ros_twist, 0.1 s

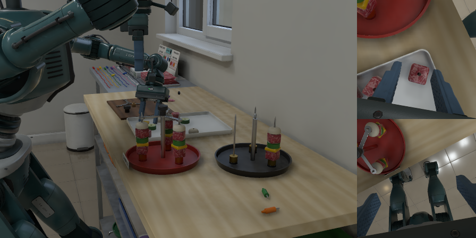R 346 -69 333, 0 0 -100, 0 -100 0, 110. L 364 272 73, -18 -43 -88, -93 37 1, 44. Base. Camera 369 -1086 499, 7 95 -30, 100 -7 0

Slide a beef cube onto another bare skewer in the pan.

right_twist: {linear: {x: 0.000, y: 0.000, z: 0.000}, angular: {x: 0.00, y: 0.00, z: 0.00}}
right_gripper: {position: 0.110}
left_twist: {linear: {x: -0.016, y: 0.009, z: -0.023}, angular: {x: 0.00, y: -0.03, z: -0.22}}
left_gripper: {position: 0.043}
cmd_vel: {linear: {x: 0.000, y: 0.000}, angular: {z: 0.00}}
